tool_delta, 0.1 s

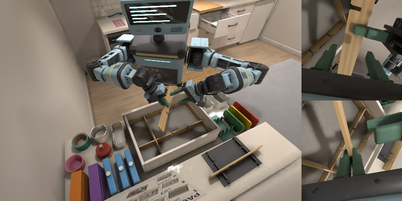R 49 582 504, 56 82 -15, 79 -58 -21, 5. L 104 556 530, -76 62 20, -59 -79 16, 61. Base. Camera 802, -4 73 68, 100 6 0

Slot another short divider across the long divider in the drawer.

R500500500500500500495 L500501476500500500500 B500500500
